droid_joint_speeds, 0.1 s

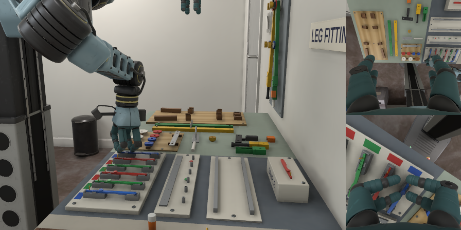R joints 51 43 -101 118 50 -76 -37, 271 -130 12, -8 -4 -100, -51 86 0, 8, tips 19 -12 109, 19 12 109, -19 12 109, -19 -12 109. L joints 114 39 -92 102 -69 99 -25, 434 125 409, 0 0 -100, 0 -100 0, 112, tips 19 66 131, 19 -66 131, -19 -66 131, -19 66 131. Torso joints 800. Base. Camera 515 -957 316, -13 97 -23, 99 13 -1

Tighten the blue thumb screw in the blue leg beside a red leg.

[0.16, -0.01, -0.18, 0.00, -0.02, 0.08, -1.03, 0.93, 0.000, 0.000, 0.000, 0.000, 0.000, 0.000, 0.000, 0.000, 0.000, 0.000, 0.000, 0.000, 0.00, 0.00, 0.00, 0.00, 0.00, 0.00, 0.00, 0.00, 0.000, 0.000, 0.000, 0.000, 0.000, 0.000, 0.000, 0.000, 0.000, 0.000, 0.000, 0.000, 0.000, 0.000, 0.000, 0.00]
